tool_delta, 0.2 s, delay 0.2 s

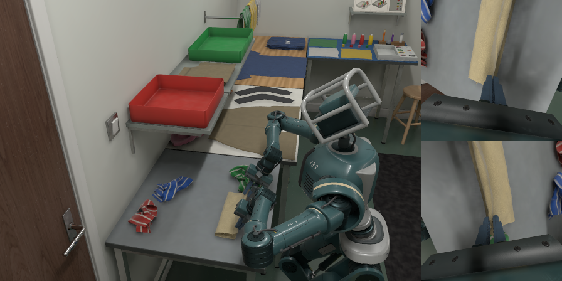R 132 1046 1323, -49 87 -7, -86 -46 21, 8. L 84 1046 1125, -41 87 27, 86 47 -20, 2. Base. Camera 1095, -1 51 86, 100 3 0

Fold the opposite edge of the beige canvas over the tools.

R499496503500500500499 L500503503500500500502 B500500500
